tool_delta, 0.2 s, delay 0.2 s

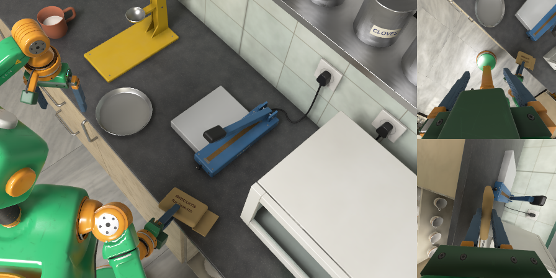R -46 1202 390, 48 50 72, 25 -87 43, 21. L -295 841 522, 0 100 0, 100 0 -6, 80. Camera 1281, 4 88 47, 100 -4 0

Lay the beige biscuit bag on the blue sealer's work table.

R528551546500493504494 L500500500500500500500
